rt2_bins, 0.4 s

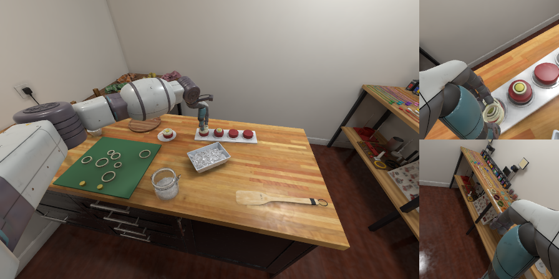R 422 -585 1308, 0 0 -100, 69 -72 0, 119, tips 21 -14 152, 30 130 154, 6 130 155. L 847 194 1001, -16 -10 -98, -99 0 16, 35, tips 21 -29 153, 29 -88 155, 6 -82 154. Base. Head 12 41. Camera 150 17 1524, 74 15 -66, 20 -98 0

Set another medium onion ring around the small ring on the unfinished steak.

0 128 128 128 128 128 128 0 128 128 128 128 128 128 128 128 128 158 79 120 124 132 121 211 128 128 128 128 128 128 128 128 128 128 128 128 128 128
